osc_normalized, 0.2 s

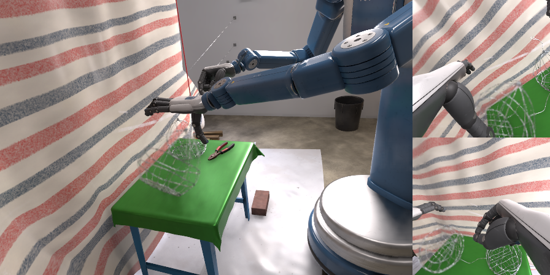R 605 -491 340, 66 35 -67, 66 -69 29, 0, tips 27 56 177, 30 72 173, 7 57 91, -14 54 83, -31 53 77. L 812 -311 290, 35 -33 -88, -59 65 -47, 136, tips 21 53 149, 30 -185 147, 6 -185 149, -18 -186 143, -45 -180 115. Camera 1090 710 741, -33 -84 -43, -90 41 -12

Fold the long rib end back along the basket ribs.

[0.000, 0.000, 0.000, 0.000, 0.000, 0.000, 1.00, 0.000, 0.000, 0.000, 0.000, 0.000, 0.000, 0.000, 0.000, 0.000, 0.000, 0.000, 0.000, 0.000, 0.000, 0.000, -0.005, 0.005, 0.012, 0.000, 0.000, 0.000, -1.00, 0.000, 0.000, 0.000, 0.000, 0.000, 0.000, 0.000, 0.000, 0.000, 0.000, 0.000, 0.000, 0.000, 0.000, 0.000]
